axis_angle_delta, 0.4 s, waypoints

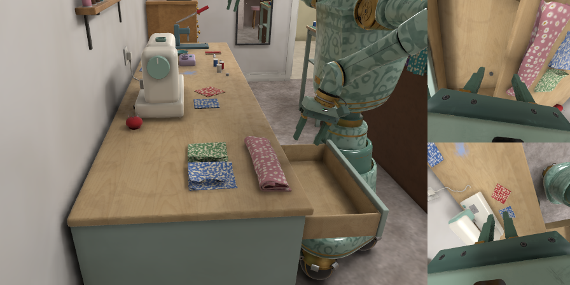R 465 -319 512, 26 -2 -97, -94 24 -26, 20. L 310 389 211, 30 -1 -95, 95 1 30, 60. Base. Camera 664 1324 686, -6 -89 -46, -100 7 0

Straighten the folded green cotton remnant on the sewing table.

right position: 0.0 0.0 0.0; rotation: 0.82 0.54 0.20 0.1
left position: 14.9 -3.2 2.7; rotation: 0.00 0.99 -0.11 9.4
base: 0.0 0.0 0.0
